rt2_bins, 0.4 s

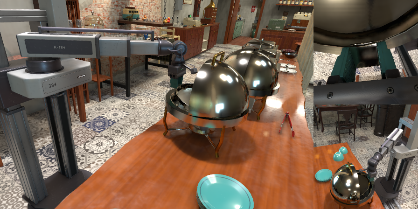R 553 378 1013, 1 0 -100, -7 -100 0, 36. Camera 955 -533 1375, -44 78 -44, 86 51 5

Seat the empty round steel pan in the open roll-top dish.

0 128 128 109 127 126 128 180
